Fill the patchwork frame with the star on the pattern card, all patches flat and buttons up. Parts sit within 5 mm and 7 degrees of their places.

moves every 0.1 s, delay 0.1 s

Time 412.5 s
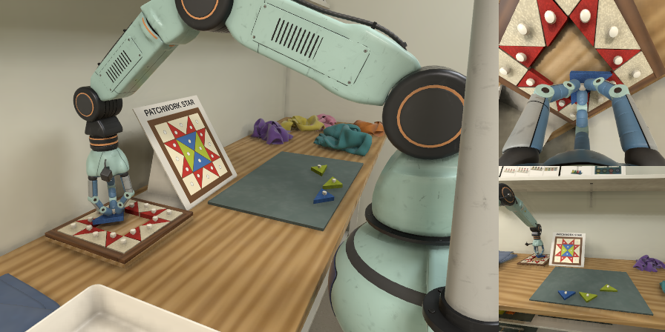C519 R420592441501600500402501518008t500489646i511506646m490506646e485483409

R499506501
R499504501
R499503501
R500502500
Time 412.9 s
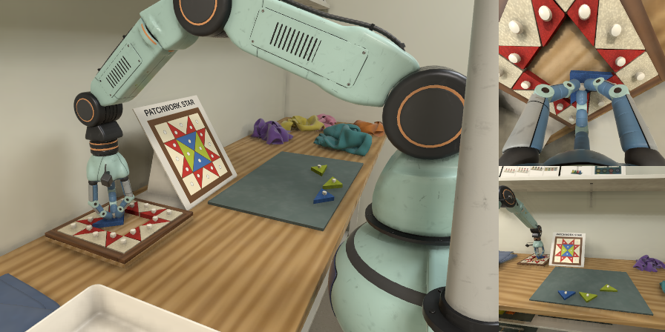C519 R420595442500600500402500518008t500488646i511506646m490505647e485485409

R500501500
R500501500
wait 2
Rt500503499i497498499m503499499
Rt500499500i499500500m501500500
Rt500498500i502501500m498501500
Rt500496500i504502500m496502500
Rt500494500i506503500m493504500
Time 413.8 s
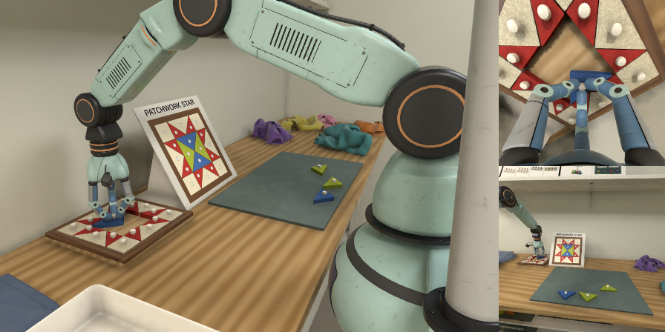C519 R420595442500600500402500518011t500487646i512507647m489506647e485485409

Ri506503500m493504500
Rt500495500i506503500m494504500
Ri504503500m495503500
R500496500t500497501i503502501
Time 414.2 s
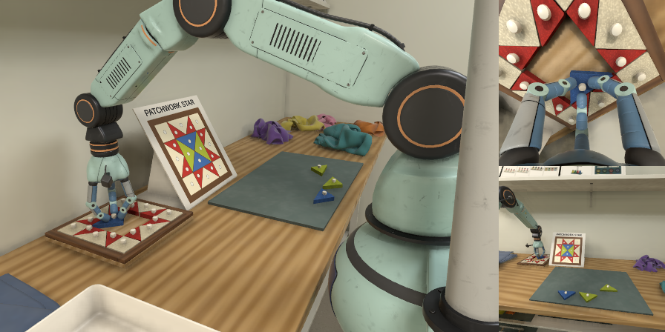C519 R420595442500600500402500518023t500481646i518510646m483510646e485485409

R500488500t500501500i499500500m501500500
R503481500500501501500t500506498i493496498m507496498
R510479499500503501500i492496497m508495497
R521481498500505500500t500501500i499500500m499500500
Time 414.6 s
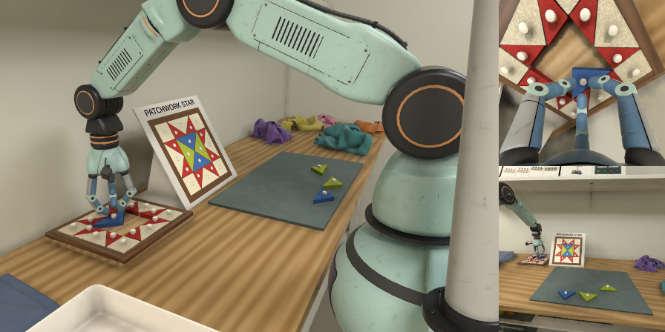C519 R421590442499600500402499519019t500483645i516509645m485509645e486482409

R534485498500508499500t500497502i502501502m498501502
R547490501500512500500
R557496506500515500500m499501501
R562499511500516499500t500499500
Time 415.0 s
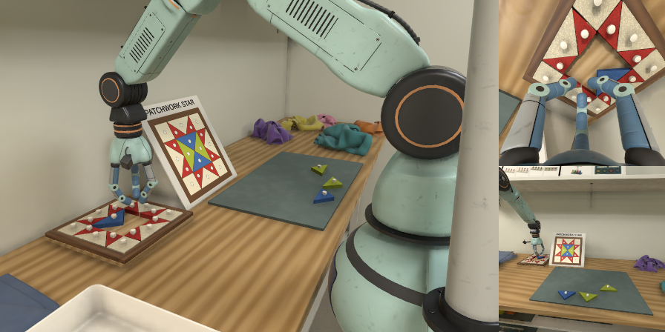C519 R437584441499600500406499533021t500482647i516509647m484509647e494468408

R560500517500516499500
R560500523499517499500
R559500528499517499500
R555500532500516499500
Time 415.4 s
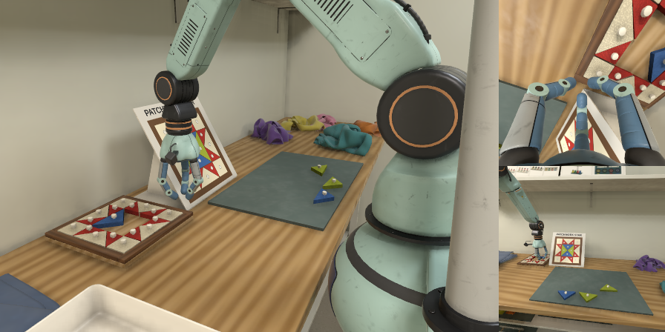C519 R464584449499600500417499555022t500481647i516509647m484510646e507457412

R552500535500516499500
R550500538500516499500
R548500541500516499500
R548500543501516499500
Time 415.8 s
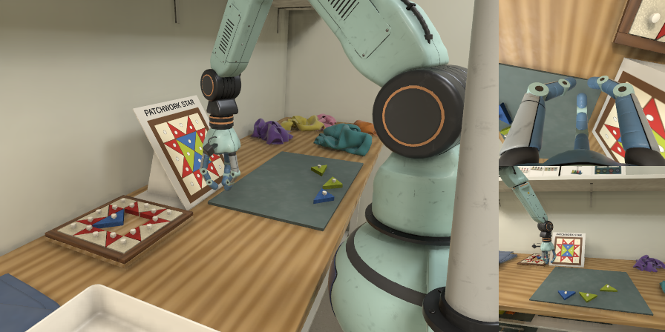C519 R487584464499600500433500574022t500481647i516509647m484510646e518453420

R545500544501516499500
R544501545500516500500
R543501546500516500500
R543500547501516499500
